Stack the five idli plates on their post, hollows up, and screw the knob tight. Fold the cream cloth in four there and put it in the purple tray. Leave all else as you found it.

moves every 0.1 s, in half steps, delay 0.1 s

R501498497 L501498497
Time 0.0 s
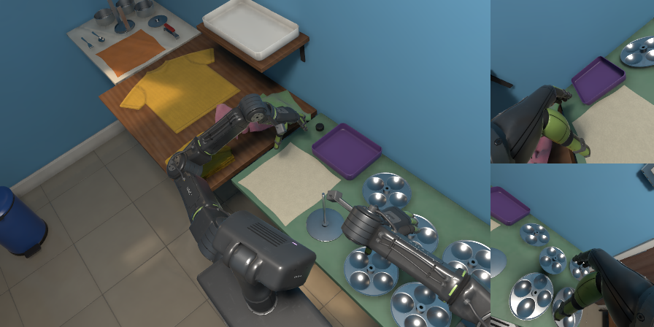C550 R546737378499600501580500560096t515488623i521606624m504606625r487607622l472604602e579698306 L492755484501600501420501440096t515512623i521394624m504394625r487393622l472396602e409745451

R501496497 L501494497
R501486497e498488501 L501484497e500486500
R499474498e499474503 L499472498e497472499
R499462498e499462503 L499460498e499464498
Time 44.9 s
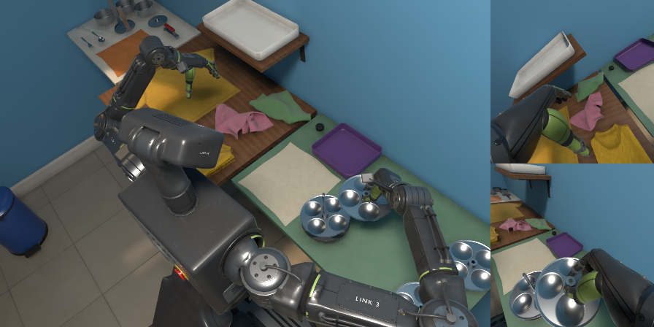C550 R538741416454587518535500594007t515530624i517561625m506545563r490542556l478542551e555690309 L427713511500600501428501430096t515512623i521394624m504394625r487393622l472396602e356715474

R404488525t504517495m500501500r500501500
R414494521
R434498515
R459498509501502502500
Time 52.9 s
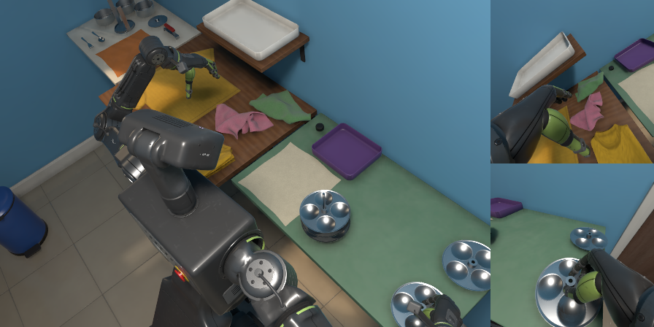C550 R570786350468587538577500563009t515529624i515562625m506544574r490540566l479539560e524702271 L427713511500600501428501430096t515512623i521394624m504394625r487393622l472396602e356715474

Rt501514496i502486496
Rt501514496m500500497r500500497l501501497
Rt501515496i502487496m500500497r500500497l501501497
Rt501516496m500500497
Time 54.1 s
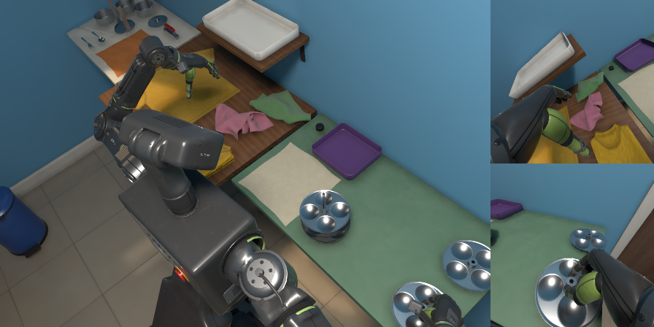C550 R569783350468586539578500563006t514530624i516560625m507544563r490542557l479541551e523701269 L427713511500600501428501430096t515512623i521394624m504394625r487393622l472396602e356715474

R474436533499486498500t503515495m500501499r499501499l500501499
R464432551500480500500
R456432561500478500500
R453434565500476500500
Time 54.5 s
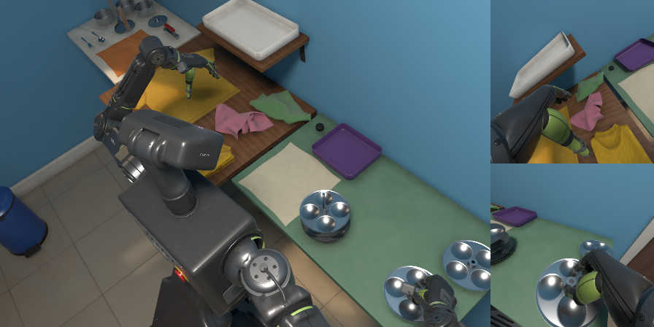C550 R562769360464587534569500573007t515531624i516560625m507545562r490543556l478542551e523696269 L427713511500600501428501430096t515512623i521394624m504394625r487393622l472396602e356715474

R452434563501476502500
R452434563501476502500
R452434563500474500500
R453434565500476500500
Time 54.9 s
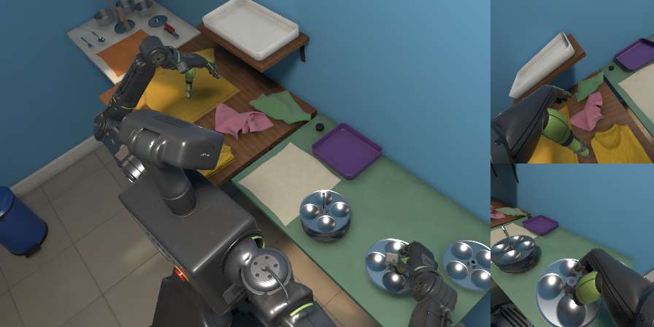C550 R551755374458587527554500584007t515531624i516560625m507545562r490543556l478542551e528695273 L427713511500600501428501430096t515512623i521394624m504394625r487393622l472396602e356715474

R452438566500476500500
R448446568500478500500
R446454572500482500500
R443464574501488502500
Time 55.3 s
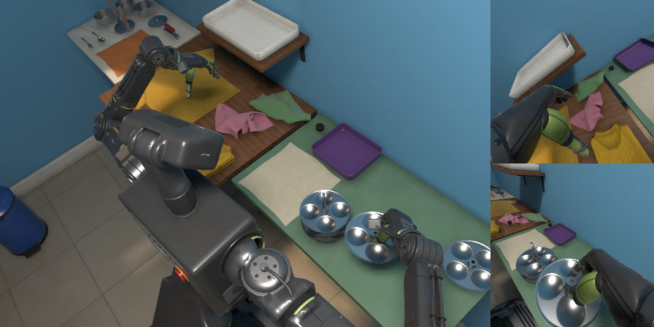C550 R540743389454587519540500592007t516531624i516560625m507545562r490543556l478542551e539694282 L427713511500600501428501430096t515512623i521394624m504394625r487393622l472396602e356715474

R440474578501492502500e553486569 Le500498500
R439486579e553482577
R440494578e549480582
R437498577e546486592
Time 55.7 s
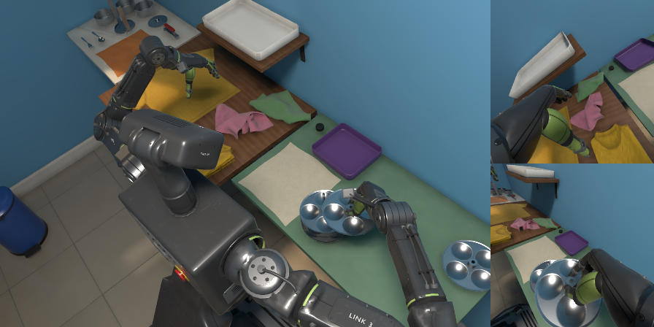C550 R527740407453586518536501593007t516531624i516560625m507545562r490543556l478542551e550691299 L427713511500600501428501430096t515512623i521394624m504394625r487393622l472396602e356715474

R441498575502500499500
R450500560
R466498543
R482498521
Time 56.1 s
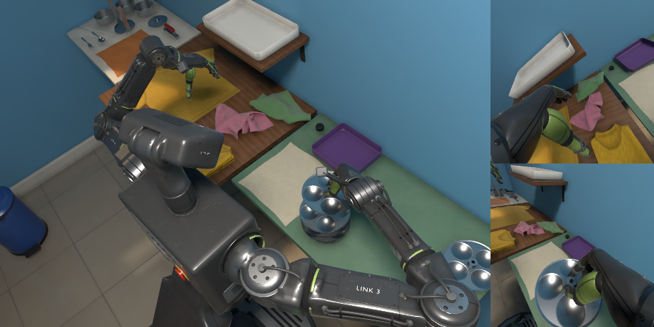C550 R516740421453587518535500593007t516531624i516560625m507545562r490543556l478542551e557690317 L427714512500600500428501430096t515512623i521394624m504394625r487393622l472396602e356715474

hold
hold
hold
hold
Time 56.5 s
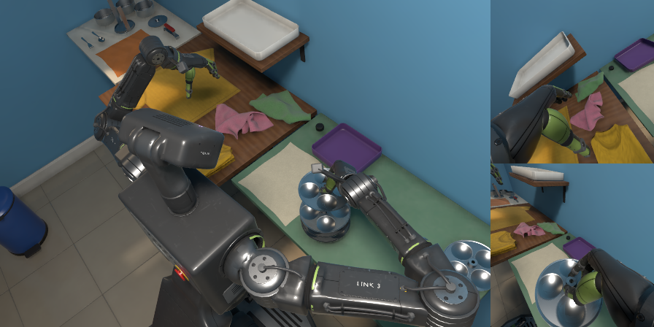C550 R515740422453586518536500593007t516531624i516560625m507545562r490543556l478542551e557690318 L427713511500600501428501430096t515512623i521394624m504394625r487393622l472396602e356715474

hold
hold
R501498494
hold
